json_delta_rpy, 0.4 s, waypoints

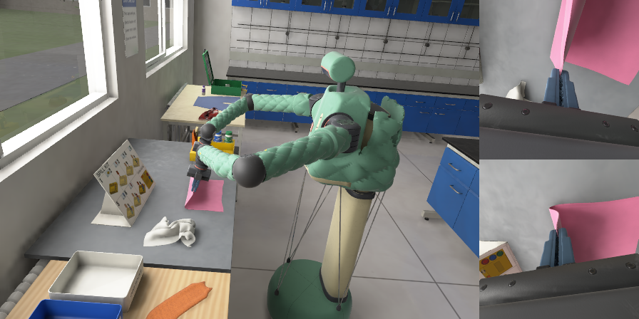R 762 -153 116, 24 2 -97, -97 -7 -24, 2. L 744 157 117, 24 1 -97, -97 -6 -24, 2. Base. Camera 544 1641 978, -1 -91 -42, -100 -2 8

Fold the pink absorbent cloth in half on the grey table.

{"right": {"position": {"x": -72.8, "y": -3.6, "z": -24.4}, "rotation": {"roll": 0.4, "pitch": -6.8, "yaw": -0.2}, "grip": 0.00}, "left": {"position": {"x": -73.1, "y": -3.9, "z": -24.5}, "rotation": {"roll": 0.1, "pitch": -6.7, "yaw": 0.0}, "grip": 0.00}, "base": {"forward": 0.0, "left": 0.1, "turn_left": 0.0}}
